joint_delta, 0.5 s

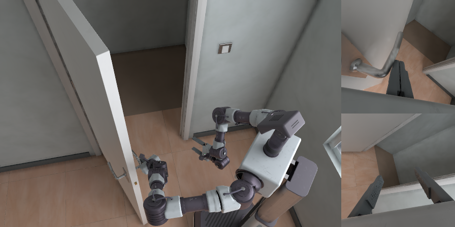R joints 56 8 -141 94 -27 -113 -85, 458 -126 867, 95 -17 -25, 20 -24 95, 81. L joints 84 46 -118 106 -15 -41 -67, 631 198 1004, 73 -17 -66, -23 -97 0, 0. Torso joints 864. Camera 123 698 2555, 29 -46 -84, -84 -55 1

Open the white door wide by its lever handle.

R500500501500500500499500 L514574483408547694387500
